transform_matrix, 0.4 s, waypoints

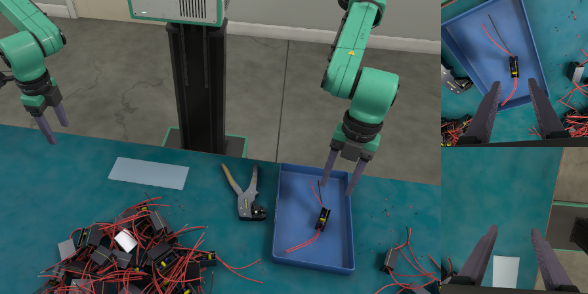R 429 -233 108, 0 0 -100, -100 0 0, 52. L 489 440 130, 20 -6 -98, 28 96 0, 42. Camera 975 278 759, -65 -12 -75, -18 98 0
right matrix: -0.003 -1.000 0.000 0.429 -1.000 0.003 0.000 -0.233 0.000 0.000 -1.000 0.108; gripper: 0.052
left matrix: -0.941 0.275 0.197 0.489 0.268 0.961 -0.061 0.440 -0.206 -0.005 -0.978 0.130; gripper: 0.042

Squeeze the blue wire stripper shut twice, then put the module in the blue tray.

done
